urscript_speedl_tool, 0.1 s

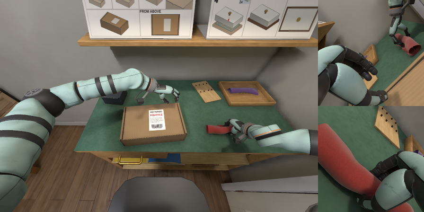R 360 521 246, 0 100 3, 1 -3 100, 16, tips 12 23 104, 17 52 105, 3 52 105. L 61 393 341, 39 92 2, -92 39 -3, 29, tips 12 -19 104, 18 -60 105, 3 -60 105. Base. Head 0 43. Camera 537, 0 79 62, 100 0 0

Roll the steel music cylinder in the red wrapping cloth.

speedl(in_tool([0.000, 0.000, 0.000, 0.00, 0.00, 0.00]), a=5) # right
rq_move(252) # right
set_thumb([-0.010, -0.025, 0.011]) # right
set_index([0.006, 0.030, 0.015]) # right
set_middle([-0.002, 0.016, 0.008]) # right
speedl(in_tool([0.000, 0.000, 0.000, 0.00, 0.00, 0.00]), a=5) # left
rq_move(164) # left
set_thumb([0.000, 0.000, 0.000]) # left
set_index([0.000, 0.000, 0.000]) # left
set_middle([0.000, 0.000, 0.000]) # left
set_base([0.000, 0.000, 0.00])
set_head([0.00, 0.00])
